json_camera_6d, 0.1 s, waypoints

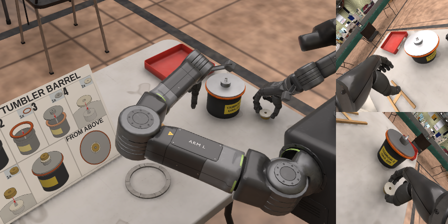R 335 -1 1582, -2 74 67, -78 -43 45, 38, tips 15 20 125, 24 73 126, 7 73 126, -10 40 66, -21 39 60. L 70 -48 1446, -1 74 67, 19 66 -73, 60, tips 15 -9 125, 21 -84 125, 4 -84 125, -13 -85 122, -27 -87 109. Base. Camera 1062, 1 -75 -66
{"right": {"position": [0.335, -0.001, 1.582], "rotation": [-0.626, 0.509, -0.591, -0.780, -0.432, 0.454], "gripper": 0.038, "thumb": [0.015, 0.020, 0.125], "index": [0.024, 0.073, 0.126], "middle": [0.007, 0.073, 0.126], "ring": [-0.010, 0.040, 0.066], "little": [-0.021, 0.039, 0.060]}, "left": {"position": [0.070, -0.048, 1.446], "rotation": [0.981, -0.124, 0.147, 0.192, 0.660, -0.727], "gripper": 0.060, "thumb": [0.015, -0.009, 0.125], "index": [0.021, -0.084, 0.125], "middle": [0.004, -0.084, 0.125], "ring": [-0.013, -0.085, 0.122], "little": [-0.027, -0.087, 0.109]}, "base": [0.000, 0.000, 0.000]}

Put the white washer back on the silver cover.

{"right": {"position": [0.335, -0.002, 1.581], "rotation": [-0.630, 0.509, -0.586, -0.777, -0.435, 0.456], "gripper": 0.021, "thumb": [0.015, 0.021, 0.125], "index": [0.024, 0.068, 0.126], "middle": [0.007, 0.064, 0.126], "ring": [-0.010, 0.040, 0.066], "little": [-0.021, 0.039, 0.060]}, "left": {"position": [0.070, -0.048, 1.445], "rotation": [0.982, -0.126, 0.142, 0.190, 0.656, -0.730], "gripper": 0.061, "thumb": [0.015, -0.009, 0.125], "index": [0.021, -0.084, 0.125], "middle": [0.004, -0.085, 0.125], "ring": [-0.013, -0.085, 0.122], "little": [-0.027, -0.087, 0.109]}, "base": [0.000, 0.000, 0.000]}
